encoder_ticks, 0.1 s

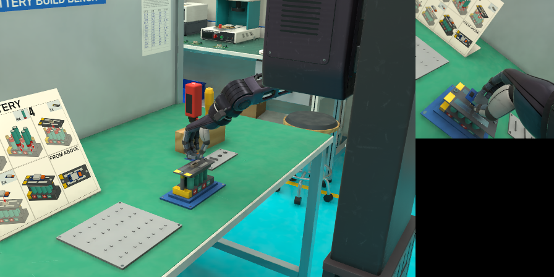R joints 22 55 -63 115 12 -50 70, 408 -155 115, 1 17 -99, 100 8 2, 18, tips 13 23 104, 17 54 105, 3 54 105, -10 49 102, -23 50 92. Torso joints 833. Base. Camera -261 820 605, 51 -79 -35, -83 -55 3
2296,2673,1336,3362,2184,1483,2844,18,13,23,104,17,54,105,3,54,105,-10,49,102,-23,50,92,833,0,0,2048

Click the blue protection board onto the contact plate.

2292,2669,1337,3354,2177,1488,2847,4,12,50,93,17,37,99,3,46,102,-10,45,100,-23,50,92,833,0,0,2048
